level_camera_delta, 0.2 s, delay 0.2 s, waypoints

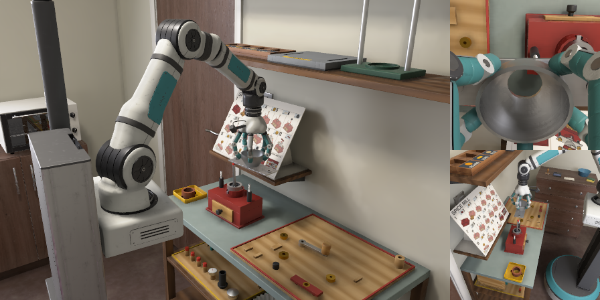R 101 525 1406, 1 100 0, 21 0 98, 81, tips 0 -49 146, 46 -15 146, 29 39 146, -29 40 146, -47 -15 146. Camera 818, 0 34 94, 100 0 0

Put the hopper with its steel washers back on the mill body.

R445499572501500500484t500513497i482506495m489485495r511483495l519507495
